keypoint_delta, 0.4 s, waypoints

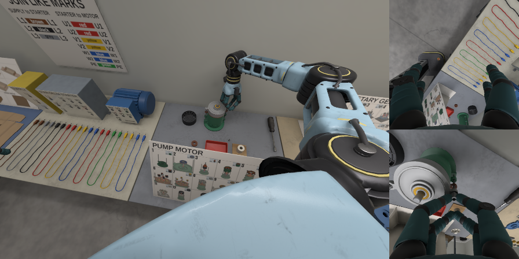R 183 521 477, 6 97 -23, 97 0 25, 4, tips 18 -10 131, 19 10 131, -19 5 130, -19 -5 130. L -495 330 75, 0 100 0, -44 0 90, 112, tips 19 66 131, 19 -66 131, -19 -66 131, -19 66 131. Base. Head -26 57. Camera 684, 0 84 54, 100 0 0

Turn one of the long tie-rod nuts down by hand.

R510500498458499527442499491t500517491i499473485m500478486r500521486 L499500500501500500500501500 B500500500 E501500
